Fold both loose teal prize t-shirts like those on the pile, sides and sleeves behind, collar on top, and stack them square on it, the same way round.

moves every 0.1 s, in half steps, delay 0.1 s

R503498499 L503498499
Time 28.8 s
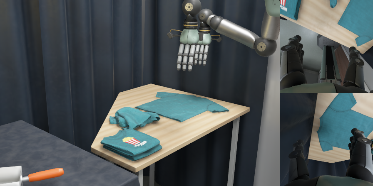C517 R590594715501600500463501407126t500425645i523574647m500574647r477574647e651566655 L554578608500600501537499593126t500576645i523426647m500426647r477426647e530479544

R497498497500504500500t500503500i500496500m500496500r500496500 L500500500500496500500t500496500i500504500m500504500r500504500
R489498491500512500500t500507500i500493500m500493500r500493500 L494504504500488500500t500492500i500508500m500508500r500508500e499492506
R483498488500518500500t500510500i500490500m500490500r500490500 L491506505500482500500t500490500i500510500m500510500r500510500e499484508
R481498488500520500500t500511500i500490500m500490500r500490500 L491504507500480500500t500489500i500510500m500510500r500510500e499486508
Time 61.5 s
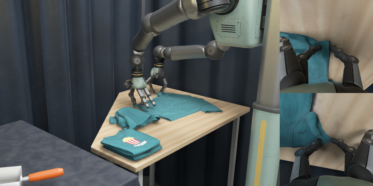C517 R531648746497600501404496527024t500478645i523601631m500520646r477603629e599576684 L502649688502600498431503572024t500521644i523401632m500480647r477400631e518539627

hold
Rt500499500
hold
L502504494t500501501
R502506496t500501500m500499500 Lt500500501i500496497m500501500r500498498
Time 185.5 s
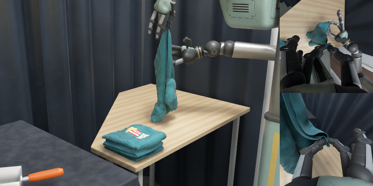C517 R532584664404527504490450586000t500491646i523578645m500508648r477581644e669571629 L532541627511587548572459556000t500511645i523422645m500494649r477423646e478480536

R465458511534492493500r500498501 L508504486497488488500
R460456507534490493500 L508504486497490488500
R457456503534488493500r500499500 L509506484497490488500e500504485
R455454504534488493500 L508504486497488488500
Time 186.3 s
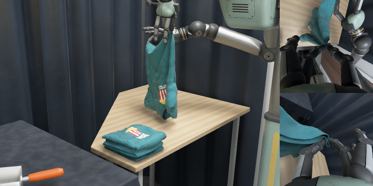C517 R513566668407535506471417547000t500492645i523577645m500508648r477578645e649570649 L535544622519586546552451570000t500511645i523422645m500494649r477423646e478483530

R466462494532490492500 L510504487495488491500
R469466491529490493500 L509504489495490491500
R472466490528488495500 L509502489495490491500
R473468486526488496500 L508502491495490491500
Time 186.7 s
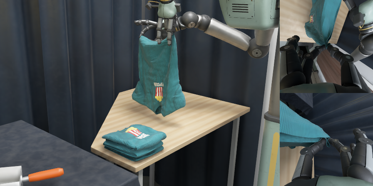C517 R506558667408539507463410524000t500492645i523577645m500508648r477578645e639567657 L537545619522587545543450576000t500511645i523422645m500494649r477423646e478484528

R476470485524490495500 L508502491497492492500
R479472484522492494500 L508502491497492492500
R479476484519492495500 L510502491496492494500
R481478483519492495500 L509502493498492495500
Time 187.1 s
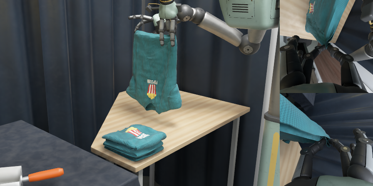C517 R500552664409542507458409505000t500492645i523577645m500508648r477578645e631564662 L538546618524587544534450580000t500511645i523422645m500494649r477423646e478485527

R483478484519492495500 L508502492498494495500
R484478482519492497500 L508500492496494494500
R487480485514492497500 L507500494498494495500
R493488491510496498500 L505500498499496497500
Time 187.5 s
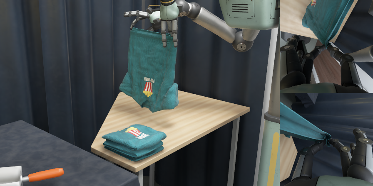C517 R495548660410543508456411489000t500492645i523577645m500508648r477578645e624561664 L540546616526587543528451582000t500510645i523422645m500494649r477423646e478486526

L503498499
hold
hold
hold
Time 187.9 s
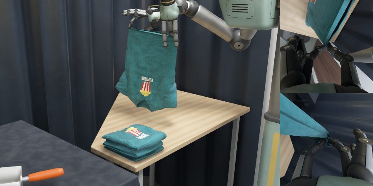C517 R495547660411544508455412486000t500492645i523577645m500508648r477578645e623561665 L540547616526587543527451583000t500510645i523422645m500494649r477423646e478486526

hold
L504500500
hold
hold
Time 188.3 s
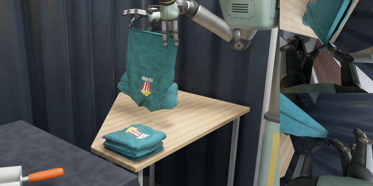C517 R495547660411544508455412486000t500492645i523577645m500508648r477578645e623561665 L540547616526587543527451583000t500510645i523422645m500494649r477423646e478486526

hold
hold
hold
hold
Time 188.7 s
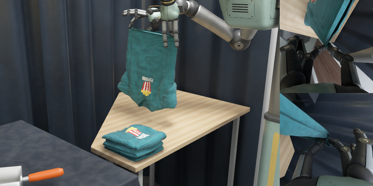C517 R495547660411544508455412486000t500492645i523577645m500508648r477578645e623561665 L540547616526587543527451583000t500510645i523422645m500494649r477423646e478486526

hold
hold
hold
hold
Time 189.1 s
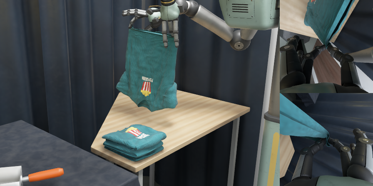C517 R495547660411544508455412486000t500492645i523577645m500508648r477578645e623561664 L540547616526587543527451583000t500510645i523422645m500494649r477423646e478486526

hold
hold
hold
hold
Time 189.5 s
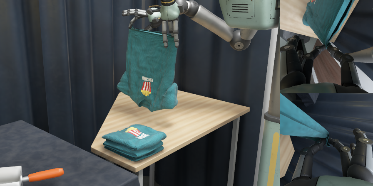C517 R495547660411544508455412486000t500492645i523577645m500508648r477578645e623561665 L540547616526587543527451583000t500510645i523422645m500494649r477423646e478486526

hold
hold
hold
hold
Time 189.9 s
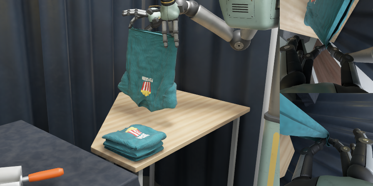C517 R495547660411544508455412486000t500492645i523577645m500508648r477578645e623561665 L540547616526587543527451583000t500510645i523422645m500494649r477423646e478486526

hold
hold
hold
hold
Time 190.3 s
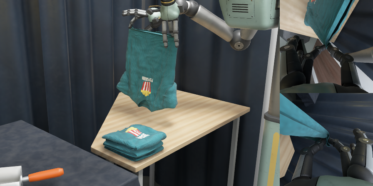C517 R495547660411544508455412486000t500492645i523577645m500508648r477578645e623561665 L540547616526587543527451583000t500510645i523422645m500494649r477423646e478486526

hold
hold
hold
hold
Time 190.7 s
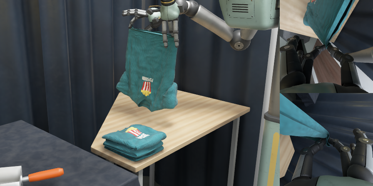C517 R495547660411544508455412486000t500492645i523577645m500508648r477578645e623561665 L540547616526587543527451583000t500510645i523422645m500494649r477423646e478486526

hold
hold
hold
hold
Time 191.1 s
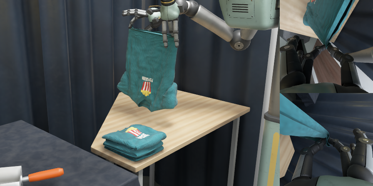C517 R495547660411544508455412486000t500492645i523577645m500508648r477578645e623561665 L540547616526587543527451583000t500510645i523422645m500494649r477423646e478486526

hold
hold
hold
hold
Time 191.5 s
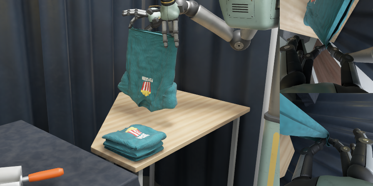C517 R495547660411544508455412486000t500492645i523577645m500508648r477578645e623561665 L540547616526587543527451583000t500510645i523422645m500494649r477423646e478486526

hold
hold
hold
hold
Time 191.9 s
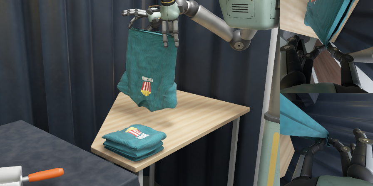C517 R495547660411544508455412486000t500492645i523577645m500508648r477578645e623561665 L540547616526587543527451583000t500510645i523422645m500494649r477423646e478486526

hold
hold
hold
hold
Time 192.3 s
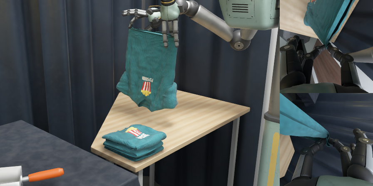C517 R495547660411544508455412486000t500492645i523577645m500508648r477578645e623561665 L540547616526587543527451583000t500510645i523422645m500494649r477423646e478486526

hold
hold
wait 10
R507498505496502505500 L511500509
R511500509491506507500 L519500517
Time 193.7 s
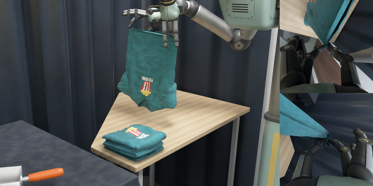C517 R495547660410543508456411488000t500492645i523577645m500508648r477578645e624561664 L540547617526586543527451583000t500510645i523422645m500494649r477423646e477486528

R514500513488508508500 L525500522
R514500513490508509500 L525500522
R514500513490508509500 L525502522503500499500
R516500513488508508500 L526502525
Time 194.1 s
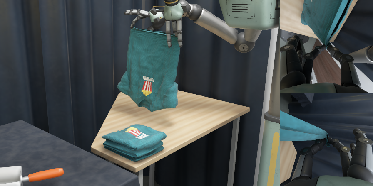C517 R498547663408539510461408498000t500492645i523577645m500508648r477578645e630563662 L545547622526586543527450583000t500510645i523422645m500494649r477423646e478486536

R517500516487510510500 L528502525e501494542
R520502520486512511500 L530502526e502494545
R525502524484512511500 L531502529
R526502525484510511500 L534502532503500499500
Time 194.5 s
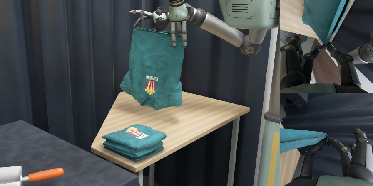C517 R501548667407533513468406511000t500492645i523577645m500508648r477578645e636566658 L551548628527586544526450582000t500510645i523422645m500494649r477423646e479486547

R527502527484512513500 L535502535
R528502530481514514500 L537502536t500484493m500526485
R532502531481514514500 L539502536t500485493m500524486
R534504532481514514500 L539504536503498499500t500483491m500528483
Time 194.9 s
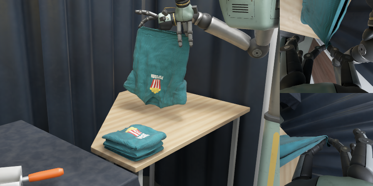C517 R507548673405527518478406525000t500492645i523577645m500508648r477578645e642568655 L558549635527585545526449582000t500510645i523422645m500494649r477423646e481486556

R535504535481514514500 L539504536t500480490m500532480
R536502537481514514500 L539502536503500499500t500478488m500535476
R536502537484512513500 L541502537t500475486m500538473
R536504537487508510500 L539502536t500473484m500541469
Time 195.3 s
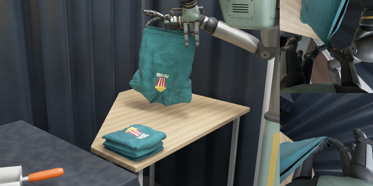C517 R516549682405520524492409541000t500492645i523577645m500508648r477578645e653570649 L568550645527584546525448581000t500510645i523422645m500494648r477423646e487487571

R537504540491506507500 L537502536501500498500t500472483m500543467
R539502541494504504500 L537502536
R541502542496502505500 L536502533503500499500
R541502542496502505500 L532500531
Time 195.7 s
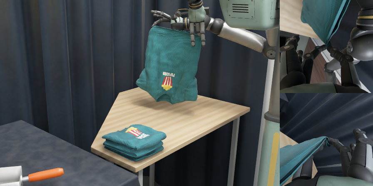C517 R524550691405517526497412547000t500492645i523577645m500508648r477578645e661568651 L576551653528584546525447581000t500510645i523422645m500494648r477423646e493488581

R539502541497502503500 L531500529
R538502538497502503500 L528500525503500499500
R536502537 L525502524
R534502537498502504500 L525500522t500474485m500540471e521496527
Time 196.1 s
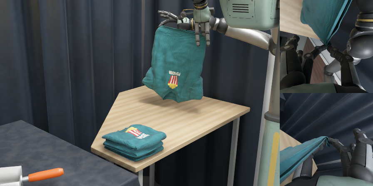C517 R533551701405516527499413549000t500492645i523577645m500508648r477578645e669564653 L582551660528583547525446580000t500510645i523422645m500494648r477423646e498489588

R531502533497502503500 L523500518t500476487i500501500m500537474r500501500
R530502531497500503500 L521500518t500482491i500503501m500529482r500502501
R530502531 L521500518501500498500t500486494i500502501m500524487
R529500528499502502500 L519500517
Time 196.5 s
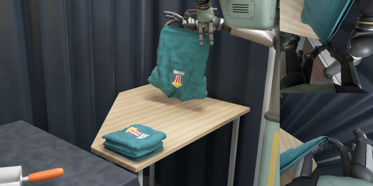C517 R540552709405514527501414551000t500492645i523577645m500508648r477578645e674562655 L587552665529583547525446580000t500510645i523424646m500494648r477424646e503488593

R517498516 L511498509i500499500r500499499
Re504492506
R498498495500500500500
R498498495 Li500499500
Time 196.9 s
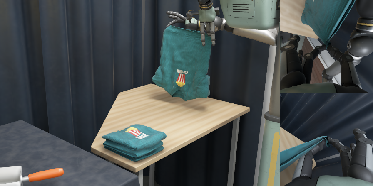C517 R542552711405514527502414551000t500492645i523577645m500508648r477578645e676560656 L588552667529583547524446580000t500510645i523423646m500494649r477423645e504488594

hold
hold
L502498496
R500496496 L501498494
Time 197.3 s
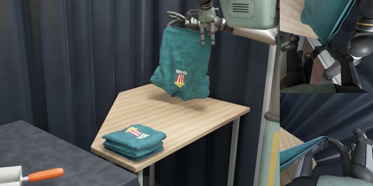C517 R542552711405514527502414551000t500492645i523577645m500508648r477578645e676560656 L588552667529583547524446580000t500510645i523422646m500494649r477423645e504488594

hold
hold
hold
hold
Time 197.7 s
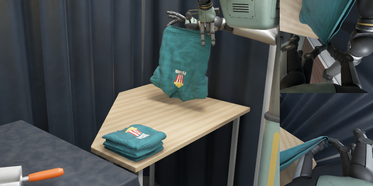C517 R542552711405514527502414551000t500492645i523577645m500508648r477578645e676560656 L588552666529583547524446580000t500510645i523422646m500494649r477423645e504488594

hold
hold
hold
hold
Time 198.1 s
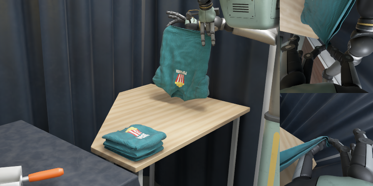C517 R542552711405514527502414551000t500492645i523577645m500508648r477578645e676560656 L588552666529583547524446580000t500510645i523422646m500494649r477423645e504488594

hold
hold
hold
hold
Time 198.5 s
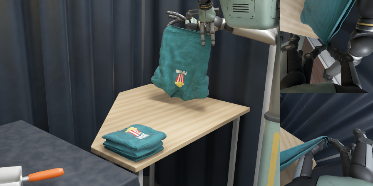C517 R542552711405514527502414551000t500492645i523577645m500508648r477578645e676560656 L588552666529583547524446580000t500510645i523422646m500494649r477423645e504488594

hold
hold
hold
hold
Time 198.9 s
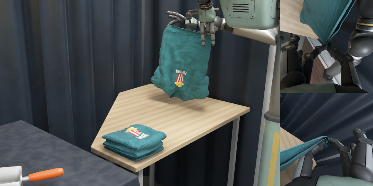C517 R542552711405514527502414551000t500492645i523577645m500508648r477578645e676560656 L588552666529583547524446580000t500510645i523422646m500494649r477423645e504488594

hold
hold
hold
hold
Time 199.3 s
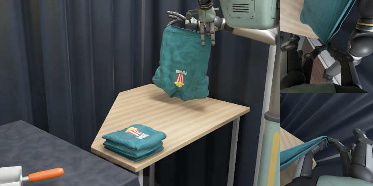C517 R542552711405514527502414551000t500492645i523577645m500508648r477578645e676560656 L588552666529583547524446580000t500510645i523422646m500494649r477423645e504488594

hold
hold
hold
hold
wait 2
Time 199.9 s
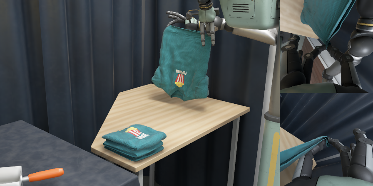C517 R542552711405514527502414551000t500492645i523577645m500508648r477578645e676560656 L588552666529583547524446580000t500510645i523422646m500494649r477423645e504488594

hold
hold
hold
R498510495 L498508495
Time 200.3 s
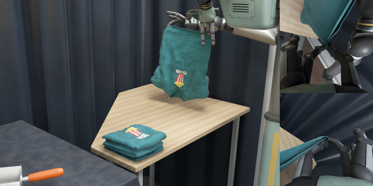C517 R542552711405514527502414551000t500492645i523577645m500508648r477578645e676560656 L588552666529583547524446580000t500510645i523422646m500494649r477423645e504488594

R495522491502500496500 L497516492
R492528488502502494500 L494522489499500502500
R490530487502502494500 L490526487497500503500
R489534484501502494500 L489530484497500503500
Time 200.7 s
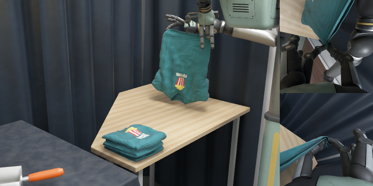C517 R541558709405517528500413550000t500492645i523577645m500508648r477578645e675562654 L587557665528584546525447581000t500510645i523422646m500494649r477423645e503491593

R486536483503502493500 L486532481497500503500
R480538476504500491500 L481534474497500503500
R474538469506500487500 L475536467498500506500
R468540462506500485500 L469540460498500506500
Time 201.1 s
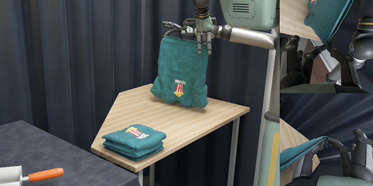C517 R537566706407522529495413548000t500492645i523577645m500508648r477578645e673563652 L583564661526586545526449582000t500510645i523422646m500494649r477423645e502493591

R464540458509498484500 L466542457498502506500
R464542458509498484500 L464544456497502507500
R466542459509496484500 L466544457495500507500
R466542459511494485500 L466544459495500507500
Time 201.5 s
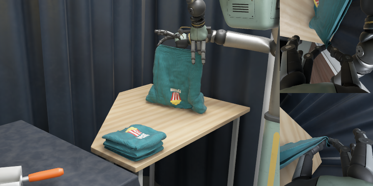C517 R529577696410532529482411542000t500492645i523577645m500508648r477578645e665567649 L574575652522588542529453583000t500510645i523422646m500494649r477423645e496499584

R465540461511494485500 L466544459495500507500
R467542462509496484500 L466544459497500507500
R467538462509496484500 L468542458497500507500
R466540459512494483500 L466544457495500507500
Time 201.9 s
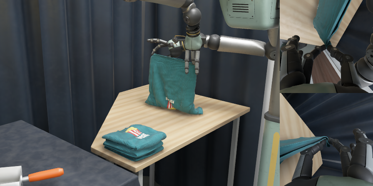C517 R521587688413540528470411534000t500492645i523577645m500508648r477578645e658570647 L566585643517590540532457584000t500510645i523422646m500494649r477423645e492503577

R466542459512492483500 L466544459494500508500
R467542462512490483500 L467544462495500511500
R468542464513488484500 L469546460493498510500
R468542464514486482500 L469546460493498510500e494510484
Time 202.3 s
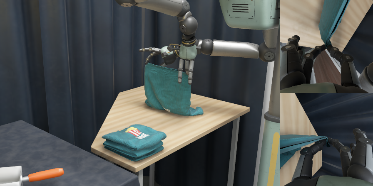C517 R513597680416548526457413523000t500492645i523577645m500508648r477578645e650571646 L559595635511593536534463586000t500510645i523422646m500494649r477423645e490507572

R467544462512486481500 L467546462493498512500
R468544462512486481500 L468546462493498512500
R467544462514486482500 L469548460493498512500
R466542463514488482500 L471546461493498510500
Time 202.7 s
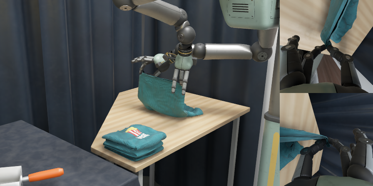C517 R506607672421557522443418509000t500492645i523577645m500508648r477578645e641571647 L551606627502595531536471589000t500510645i523422646m500493649r477423645e489510569

R468542462512488481500 L470546463493498512500
R468542462513484484500 L468546462493498512500
R470544463513482484500 L470546463493498512500
R472540468513482484500 L471542466491496511500
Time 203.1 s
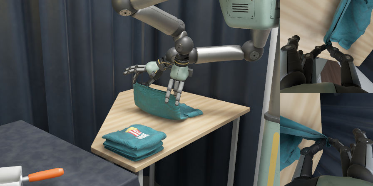C517 R499618664427565520432427494000t500492645i523577645m500508648r477578645e631570647 L543617619493596525537479591000t500510645i523422646m500493649r477423645e489514566

R474536469513482486500 L474540469489496510500
R477532473510484487500 L479536473492496509500
R478528475509486489500 L481532474492496509500
R482524477508486491500 L482528477492496509500
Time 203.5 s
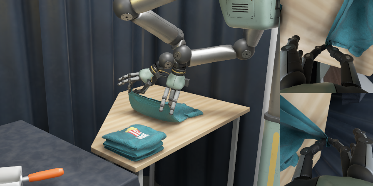C517 R493626658432571517427435479000t500492645i523577645m500508648r477578645e622568648 L538625613485597518535488593000t500510645i523422646m500493649r477423645e491518567

R483522479508488492500 L485524480492498508500m500525486
R487520484506490492500 L486520481495498507500
R490514487505492493500 L491516485496498505500
R497506492 L495510491
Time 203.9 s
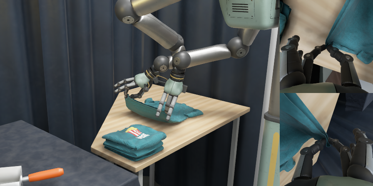C517 R490630655435574515425441470000t500492645i523577645m500508648r477578645e616566647 L534630609480597514534494594000t500510645i523422646m500493649r477423645e492521567

R501500498
R503498499500498500500
hold
hold
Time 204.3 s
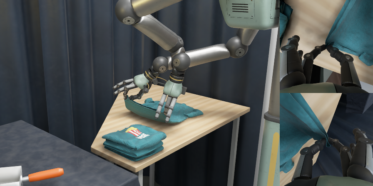C517 R489631654435574515426441469000t500492645i523577645m500508648r477578645e615566647 L534631608480597513534494594000t500510645i523422646m500493649r477423645e492521567

hold
hold
L502498501
R502498501 L504498502
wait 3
